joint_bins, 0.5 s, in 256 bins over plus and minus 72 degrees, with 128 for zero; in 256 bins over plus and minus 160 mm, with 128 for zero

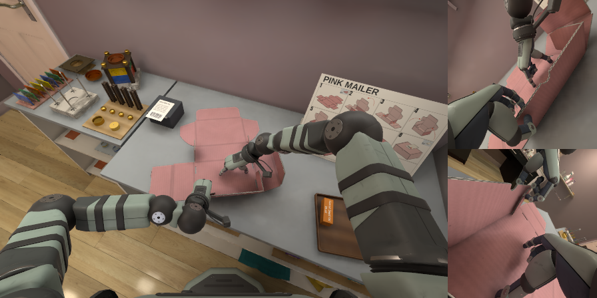R joints 94 6 21 70 -19 -25 -93, 512 -34 11, 9 2 -100, -9 100 1, 60, tips 13 -11 102, 13 86 104, 5 37 62, -9 34 55. L joints 52 36 87 124 17 84 -73, 406 55 53, 19 -2 -98, -98 7 -19, 5, tips 15 -25 91, 17 -46 93, 5 -38 53, -8 -36 47. Torso joints 767. Base. Head 0 54. Camera 121 1 711, 58 0 -81, 0 -100 0

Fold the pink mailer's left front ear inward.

128 128 128 128 128 128 128 143 128 128 128 128 128 128 128 128 128 128 128 128 128 128 128 128 128 128 128 40 128 134 128 128 120 128 128 128 129 128 128 129 128 128 128 128 128 128
